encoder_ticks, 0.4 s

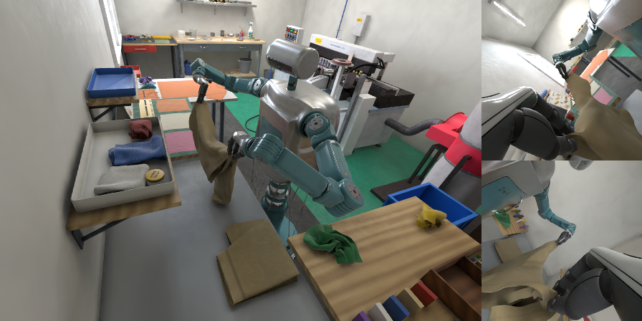R joints 32 72 -2 110 135 -74 -71, 401 -279 391, 34 46 -82, -11 89 45, 0, tips 15 36 125, 21 50 126, 4 51 126. L joints 54 68 -24 114 127 -69 -50, 404 214 390, 20 -43 -88, -2 90 -44, 0, tips 16 -34 125, 22 -49 125, 4 -48 126. Torso joints 346. Base. Camera 667 834 860, -35 -73 -59, -92 38 7
2414,2872,2028,3294,3578,1207,1244,0,15,36,125,21,50,126,4,51,126,2666,2817,1770,3343,3492,1261,1484,0,16,-34,125,22,-49,125,4,-48,126,346,0,0,2048

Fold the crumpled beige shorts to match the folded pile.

2141,2858,2259,3379,3572,1217,1241,0,19,72,108,19,26,113,5,38,119,2527,2913,1819,3437,3537,1342,1438,0,19,-71,108,18,-26,114,5,-35,119,346,0,0,2048
